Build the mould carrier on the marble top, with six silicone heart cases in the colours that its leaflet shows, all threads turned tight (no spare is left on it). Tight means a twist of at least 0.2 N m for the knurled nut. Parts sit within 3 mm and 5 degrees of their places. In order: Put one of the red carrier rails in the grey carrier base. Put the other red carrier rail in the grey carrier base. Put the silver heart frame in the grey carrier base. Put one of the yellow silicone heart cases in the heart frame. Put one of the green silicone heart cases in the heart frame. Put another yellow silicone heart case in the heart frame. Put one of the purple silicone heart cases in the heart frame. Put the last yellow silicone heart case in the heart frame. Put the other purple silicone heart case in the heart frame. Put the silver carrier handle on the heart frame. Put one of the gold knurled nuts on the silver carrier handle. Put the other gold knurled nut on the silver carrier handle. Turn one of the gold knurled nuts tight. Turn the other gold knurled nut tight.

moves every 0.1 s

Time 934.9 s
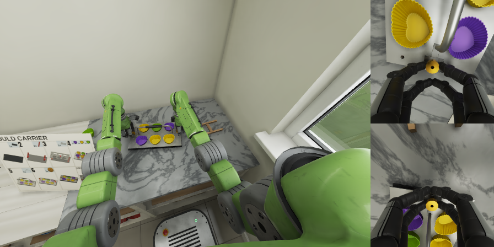C549 R494659376500600500515500401000t518490643i518506641m482518646r482481646e525606305 L414659370500600499515499401020t519518646i518482646m482495643r482506643e433600295 E483549

R500499490500559500500t500493503i500510504 L501499507501559500500m500517491r500483491
R498499490500559501500t500502500i500499500m500488496r500511496 L503498507500560500500t500486495i500520492m500512494r500488494
R496499491500559501500t500501499i500499499m500492497r500508497 L505498506500560501500t500496499i500506499m500504499r500496499
R496499493499554500500t500496501i500505501m500500499r500501499 L506499505501554501500t500501500i500499500m500499500r500501500
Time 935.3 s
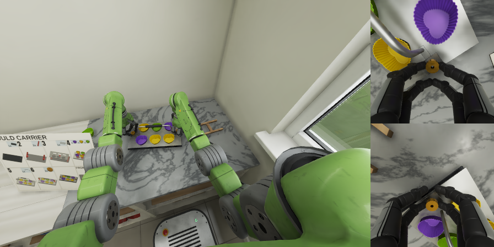C549 R493658372500600501437501422011t518486644i518512644m482518647r482481646e525610302 L415658373500600500437500423020t519518647i518482647m482495644r482506643e434600298 E483549

R497499495499534500500t500491502i500511502m500505500r500497500 L505499502501534500500t500501500i500499500m500499500r500501500
Rm500505500r500496500 Lt500502499i500499499m500498499r500502499
Rm500504500 L501499499500502500500t500502500i500498500m500498500r500502500
Ri500502501m500502500 Lt500505500i500495500m500492501r500508501
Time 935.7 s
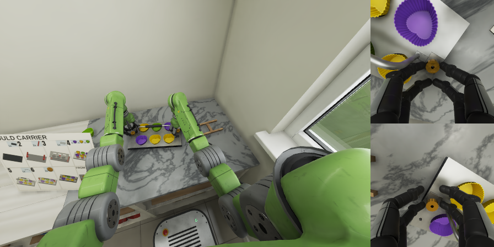C549 R492658371500600500417500445029t518477646i518522646m482523647r482477646e524611303 L416658374500600500416500445025t519521646i518480647m482493643r482509643e434601299 E483549

R501499499500500500500 Li500496500m500487502r500511502
Rm500499500 Lt500502500i500498500m500488502r500511502
Lt500499500m500491502r500508502
R502500501500485500500 L499499497500485500500i500501500
